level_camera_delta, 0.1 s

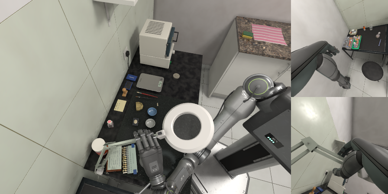R -31 682 224, -36 36 86, -8 -93 36, 51, tips 18 20 148, 25 90 149, 5 89 149, -15 88 145, -33 93 130. L 526 437 -341, 0 100 0, 86 0 50, 114, tips 18 13 147, 25 -124 148, 5 -124 149, -15 -125 145, -33 -123 122. Camera 1060, 0 83 55, 100 0 0

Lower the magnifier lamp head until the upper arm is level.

R500500500500500500510t500495500i500505500m500505500r500507500l500505500 L500500500500500500500
